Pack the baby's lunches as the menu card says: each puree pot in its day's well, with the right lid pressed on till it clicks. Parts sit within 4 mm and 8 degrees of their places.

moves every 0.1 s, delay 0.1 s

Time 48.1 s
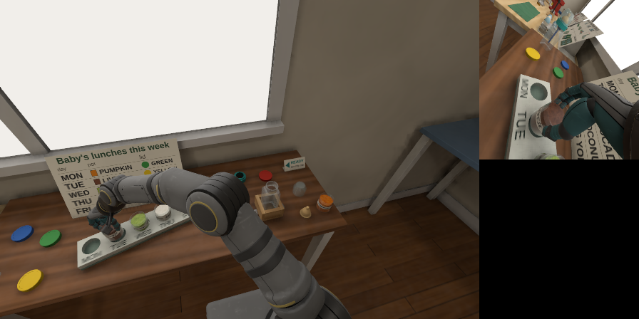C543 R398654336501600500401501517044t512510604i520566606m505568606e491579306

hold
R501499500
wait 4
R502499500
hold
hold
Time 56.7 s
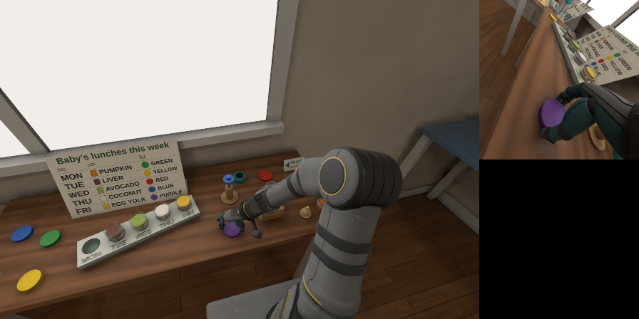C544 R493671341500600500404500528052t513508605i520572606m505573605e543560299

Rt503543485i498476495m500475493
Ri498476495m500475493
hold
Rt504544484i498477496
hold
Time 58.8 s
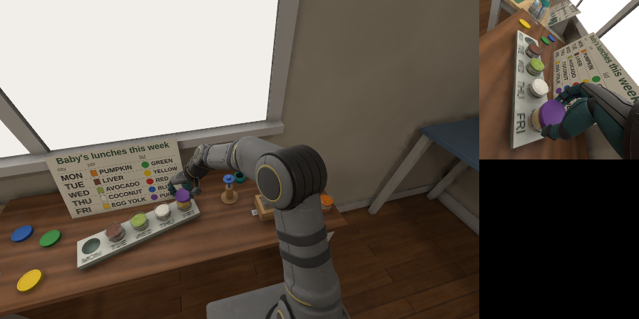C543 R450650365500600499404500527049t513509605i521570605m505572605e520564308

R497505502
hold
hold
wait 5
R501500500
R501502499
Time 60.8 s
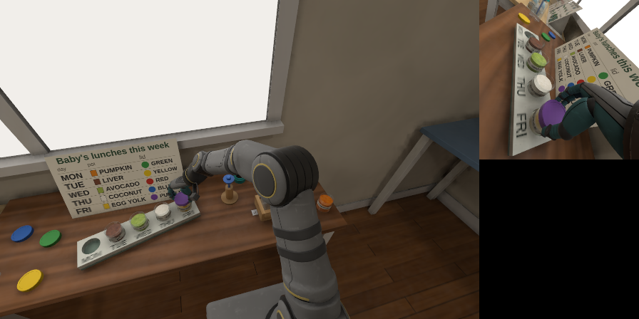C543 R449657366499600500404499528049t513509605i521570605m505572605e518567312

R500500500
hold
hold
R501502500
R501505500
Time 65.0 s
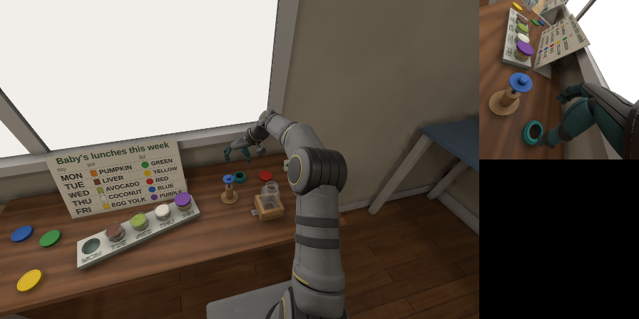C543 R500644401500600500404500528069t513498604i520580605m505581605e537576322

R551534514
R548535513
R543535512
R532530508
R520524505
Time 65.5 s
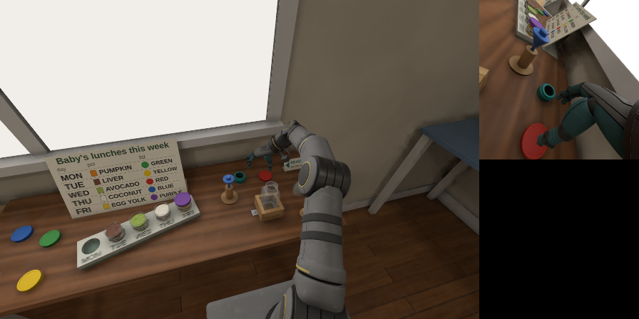C543 R522659407500600500404500527069t513498604i520580605m505581605e545589328

R510514502
R505507501
hold
hold
hold
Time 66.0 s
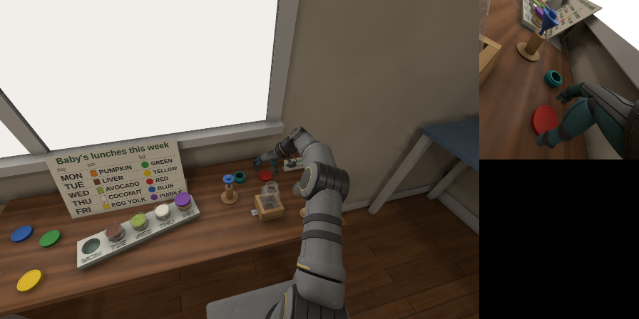C543 R527666408500600500404500528069t513498604i520580605m505581605e547594330

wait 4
R500508501
R501516502t500503500i500498500m500497500
R501520502t500506501m500498500
R501518501t500515501i499494501m500494500
R501511500t500501500i500499500m500499500
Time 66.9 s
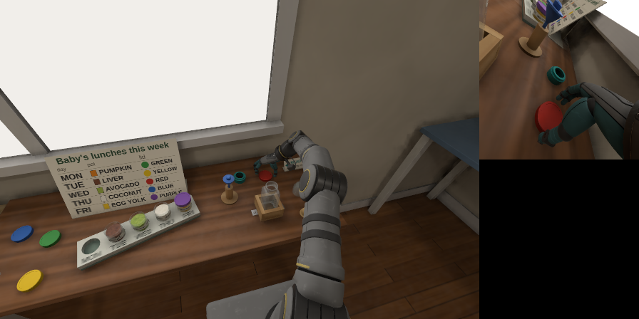C543 R528671409500600500404500528063t513502605i520578605m505579605e547597331

hold
Rt500493499
Rt500501500i500499500m500497500
Rt500505500i500496500m500495500
Rm500495500
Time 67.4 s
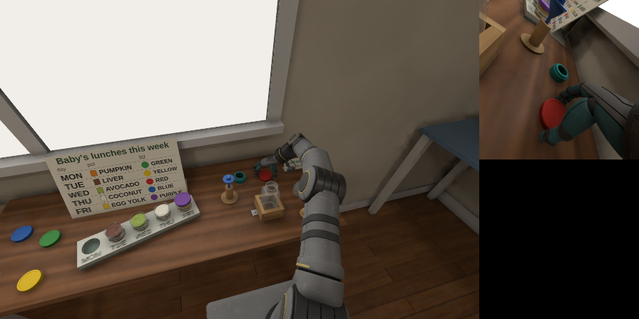C543 R528673409500600500404500528060t513503605i520576606m505576605e547599331

Rt500504500i500496500m500495500
Rt500499500i500496500m501500500
Ri500496500
Rt500509500i500498500m500496499
Rt502528496i499490499m499487497
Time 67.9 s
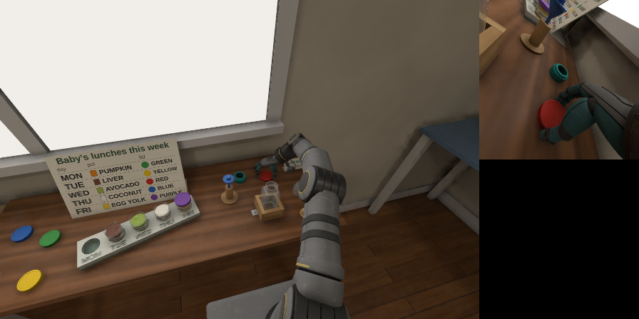C543 R528673409500600500404500528055t513504605i520571606m506573605e547599331

Rt503542488i498482497m499480495
Rt504544486i498478497m499478495
Rt504544485i498475496m500476494
hold
Rt504544484
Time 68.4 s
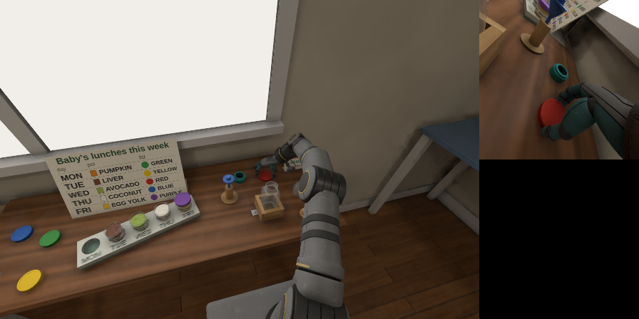C543 R528673409500600500404500528050t513509605i520571605m505571605e547599331

hold
hold
R497488500500499501500
R492475499
R480462498500498501500
R468457496500498500500
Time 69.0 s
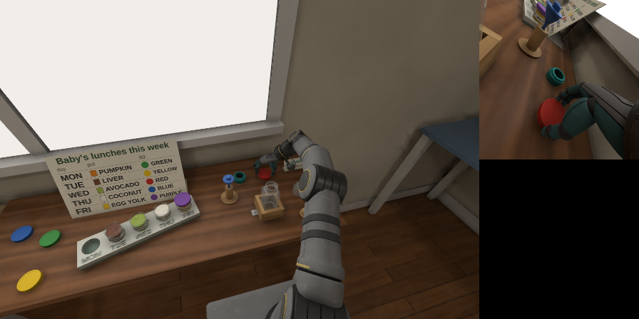C543 R526668409500600500404500527050t513509605i521571605m505571605e547597331

R456459494500497500500e478471493
R448463492500496500500
R444470489499496500500
R441474488499496500500
R441477485500497500500
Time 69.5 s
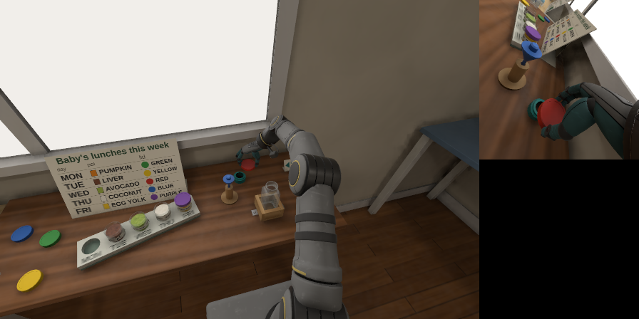C543 R506652405500600500402500522050t513509605i521571605m505571605e539585328

R440479482500497501500
R442481478500497501500
R442484475
R443486472500498500500
R444488470
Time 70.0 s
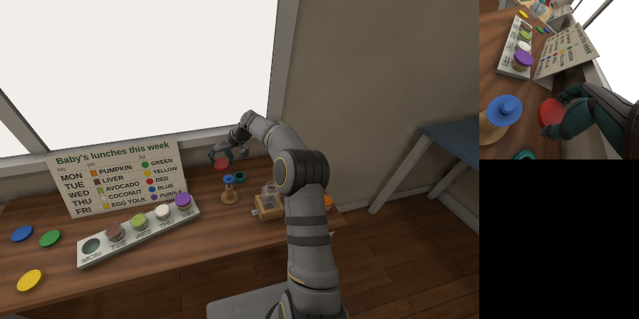C543 R480643396500600500402500518049t513509605i521571605m505571605e529577323

R445491467
R446494465500499501500
R447497463
R448499462
R449502460
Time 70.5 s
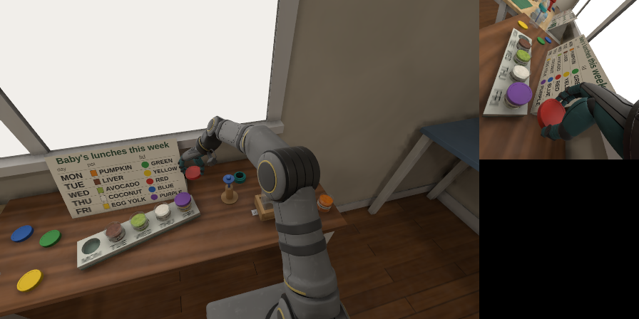C543 R456640382499600500401499517049t513509605i521571605m505571605e521570316

R450504460
R451506459
R451508459
R452511459
R453513459
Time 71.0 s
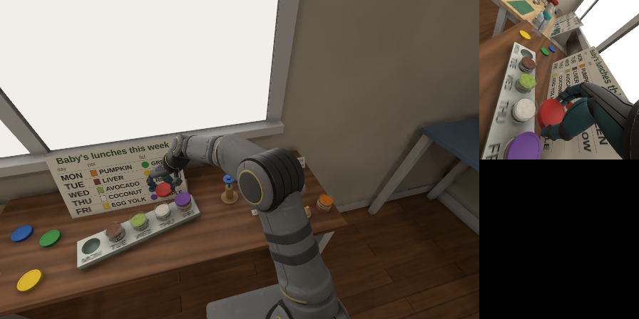C543 R434643364499600500401499517049t513509605i521571605m505571605e513568310

R455515460500500500500
R459516463
R468516471
R479515482
R490510491
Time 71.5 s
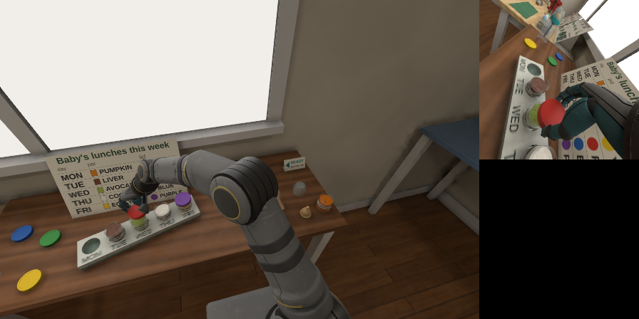C543 R416650348500600500401500517049t513509605i521571605m505571605e502570306

R496505496
hold
hold
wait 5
R502499501
hold
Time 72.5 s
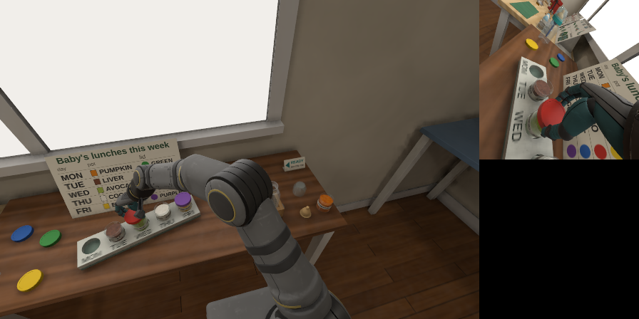C543 R414652346499600500401499517049t513509605i521571605m505571605e500571306

hold
R501499500
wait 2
R501499501
R502500503
R502502504
R502503503
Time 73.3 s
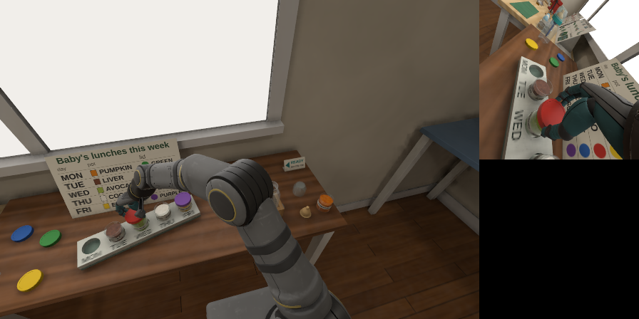C543 R415652347499600500401499517049t513509605i521571605m505571605e500571306

R501504501
R501505500
R501505500
R501505500
R501505500
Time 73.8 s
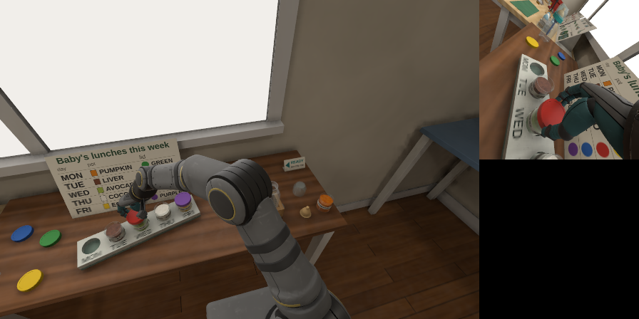C543 R415654347499600500401499517049t513509605i521571605m505571605e500572307

R501505500
R501505500
R501505500
R501504500
hold
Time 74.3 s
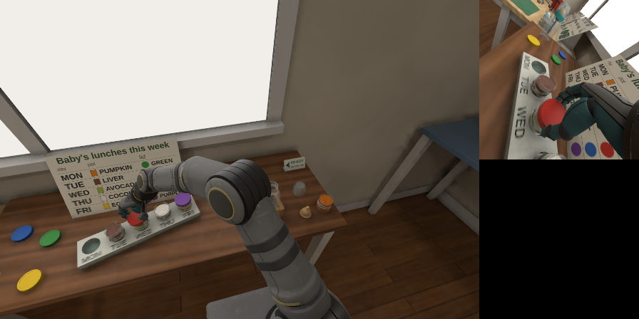C543 R415657347499600500401499517049t513509605i521571605m505571605e500573308

hold
hold
R501503501
R501505501
R501507501
R501509500
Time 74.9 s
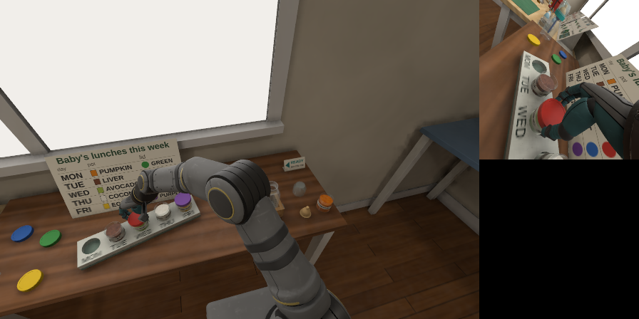C543 R415658347499600500401499517049t513509605i521571605m506571605e500573309

R501511500i496475495
R501512500
R501513501i498476496
R501513501
hold
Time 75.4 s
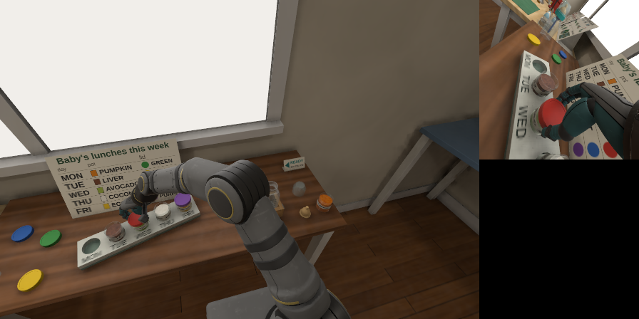C543 R414657343499600501402499517050t512509605i519571605m505571605e499573304

hold
R501505500
R501500501t503535491i498482498m499482496
R501499501500500500500t501512499i499494500m500494499
Rt500499500i500501500m501500500
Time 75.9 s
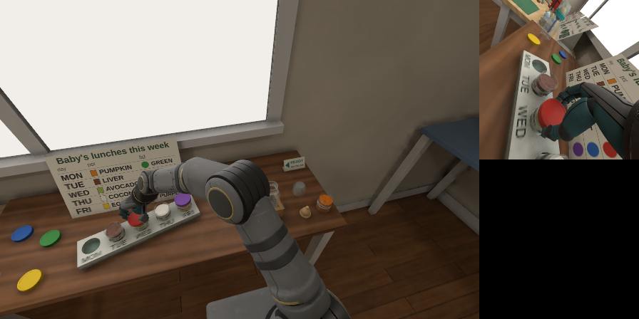C543 R414657343499600500402499517050t512508605i521571605m505571605e499572304

Rt500499500i500501500m501501500
Rt500499500i500502500m500502500
R501500500t500499500i500502500m500502500
Rt500495499i500505500m500505500
Rt500493499i500508500m500508500
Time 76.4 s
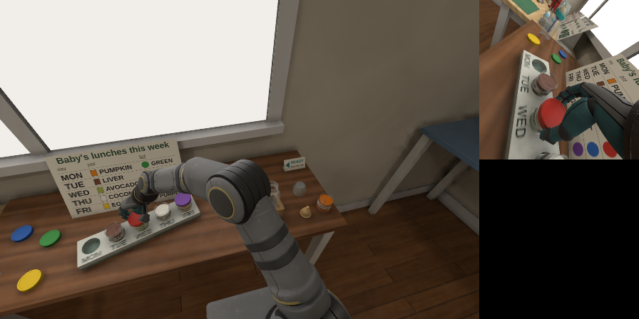C543 R415658347499600501401499517056t513505604i521574605m506574605e500573309

Rt500496500i499505500m500506500
Ri499501500m500501501
R501497501t500501501i499497500m500498501
R506488502499500499500t500502500i500497500m500496500
R513477504
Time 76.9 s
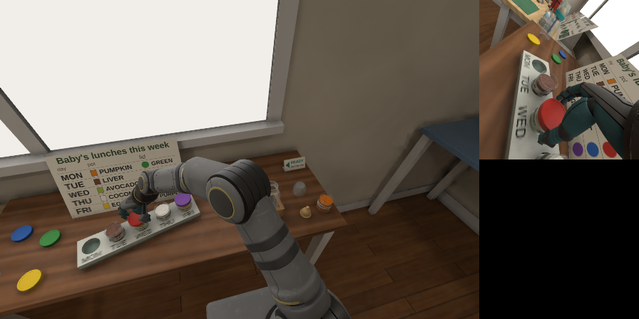C543 R415658347499600501401499517065t512500604i520578605m506579606e500573309

R529469507499501499500t500501500i500499500
R543467511e528475488
R554470514e534474488
R559475515
R562479515
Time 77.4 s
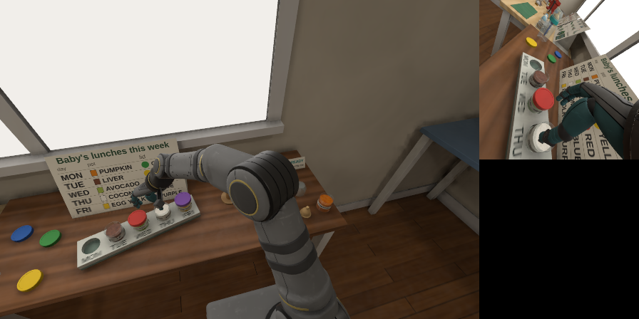C543 R430645351499600500402499518062t513502604i520577605m506577605e509565305

R563481515499501499500
R564483515
R564484515
R564484515500501499500
R564484515
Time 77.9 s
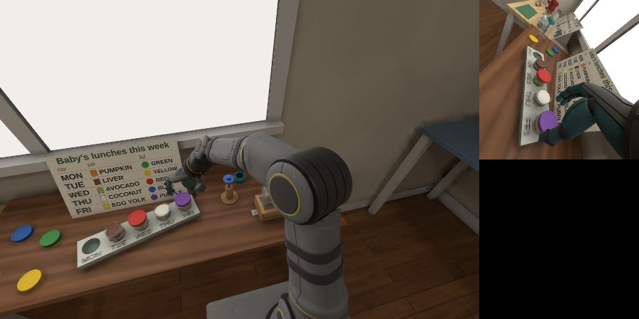C543 R457638358500600500402500519062t513502604i520577605m506577605e523557299

R564484514500502500500
R565484514499502500500
R565485513499502500500
R565486513
R565488513500502499500
